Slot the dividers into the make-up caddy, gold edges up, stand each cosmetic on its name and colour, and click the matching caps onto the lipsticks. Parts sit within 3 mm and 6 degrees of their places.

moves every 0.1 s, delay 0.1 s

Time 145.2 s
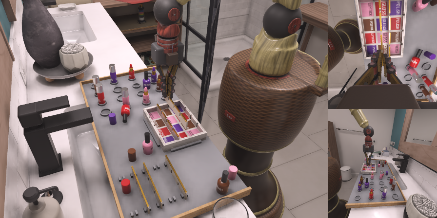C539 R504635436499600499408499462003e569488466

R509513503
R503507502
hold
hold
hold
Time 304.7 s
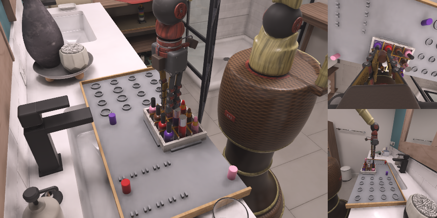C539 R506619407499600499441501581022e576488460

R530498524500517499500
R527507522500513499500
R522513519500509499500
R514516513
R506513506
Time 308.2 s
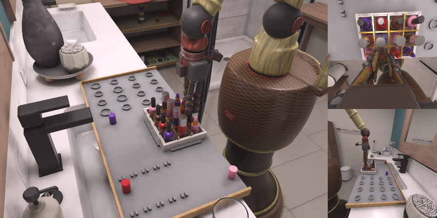C539 R521634418499600500462500592022e579489462

hold
hold
R500501501
R500504501
R500504502
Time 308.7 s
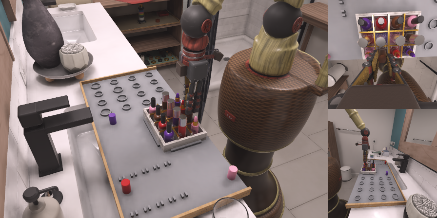C539 R521635418500600500462500592022e578490462

R500503502
hold
hold
R500499501500500500512
hold
hold
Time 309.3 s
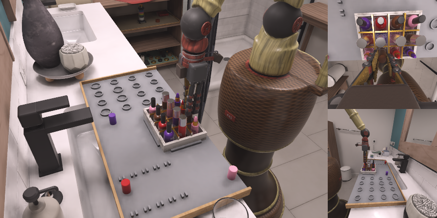C539 R520636418500600500462500592022e578490461

hold
hold
R501499501
hold
hold
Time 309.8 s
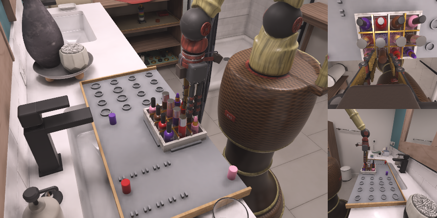C539 R520636418500600500462500592034e578490461

hold
hold
R499487502
R497473502
R488461502
R478460504500500500505
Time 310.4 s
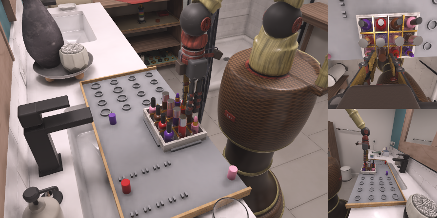C539 R519629418499600500462500592034e582487465

R464475505
R452494505500501500506
R447507505
R447510506500500500500
R449510507
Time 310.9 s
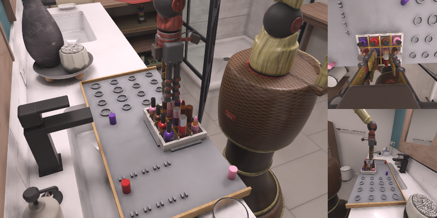C539 R497622420500600500462500593040e568491461

R449510507
R448510507
R448512507
R449513506
R452515506
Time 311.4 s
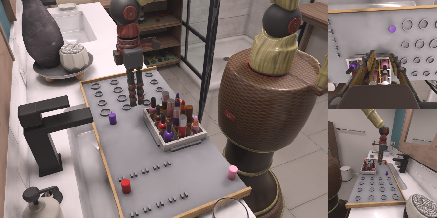C539 R470629423501600500462501593040e547502458

R462519505
R474523503
R487521502
R495515501
R500507500
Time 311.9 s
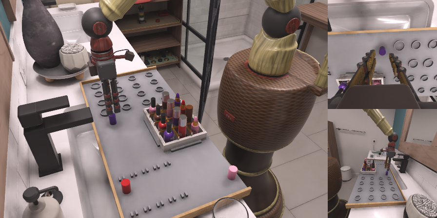C539 R454639425500600500462500592040e536511456

hold
hold
hold
hold
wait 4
R501509500
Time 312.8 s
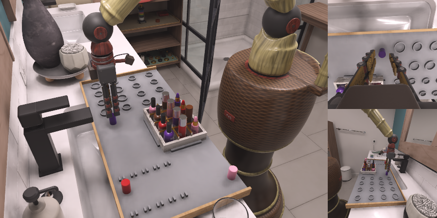C539 R454641425499600500462500592040e536511456

R501519500
R502521500
R501514500
R502507501
hold
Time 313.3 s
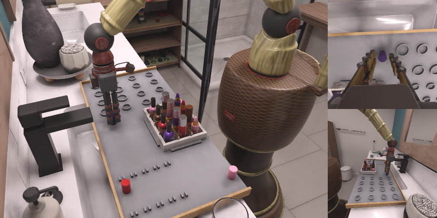C539 R455649424500600500462500593040e533515454

hold
R500498500500500500472
R500498500
hold
hold
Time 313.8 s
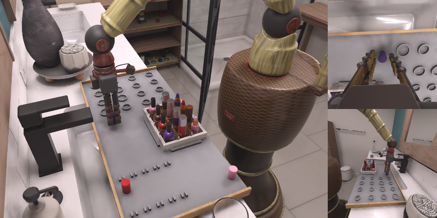C539 R454649424500600500462500593037e533515454

hold
hold
hold
hold
hold
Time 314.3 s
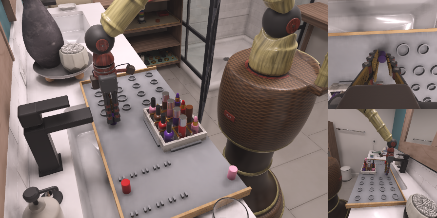C539 R455649424500600500462500592022e533515454

hold
R502485501
R505471502
R513457504
R525454507
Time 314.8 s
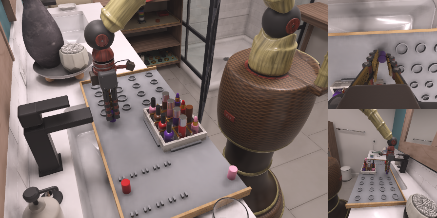C539 R456642425499600500462500592022e538509456

R535456509
R544465512
R550474513
R553480514
R554484514
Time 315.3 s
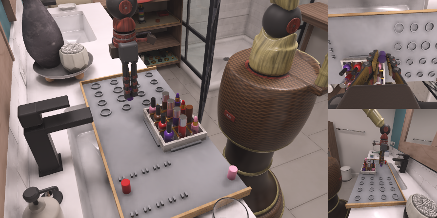C539 R476623430498600499462500592022e560494464

R555486515
R555490515
R554495515
R546504513
R536513510
